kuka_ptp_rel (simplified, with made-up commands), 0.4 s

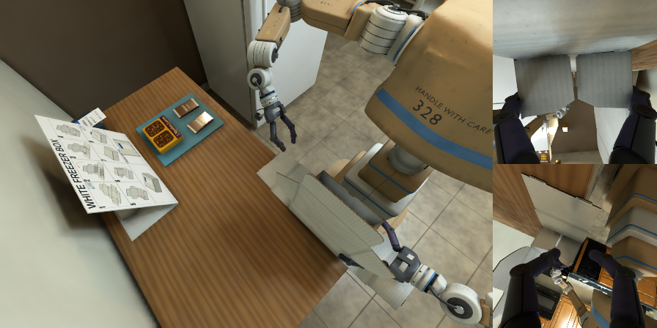R joints 106 89 -121 113 -41 33 -73, 320 -319 907, 18 75 -64, -93 -9 -36, 45, tips 0 -31 146, 0 30 147. L joints 61 40 -85 94 -25 23 -43, 392 30 875, 1 -93 -38, 100 -1 5, 126, tips 0 84 138, 0 -81 140. Torso joints 467. Base. Camera 667 -76 1574, -25 -38 -89, -73 67 -8

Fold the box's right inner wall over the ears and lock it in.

R: PTP_REL {A1 -16.17, A2 6.03, A3 -5.02, A4 -3.63, A5 22.47, A6 8.68, A7 14.09}
R: GRIP(45.6)
L: PTP_REL {A1 -0.06, A2 -0.07, A3 -0.05, A4 -0.24, A5 0.04, A6 0.15, A7 -0.11}
L: SET_index({index_x 0.0, index_y 1.1, index_z 0.0})
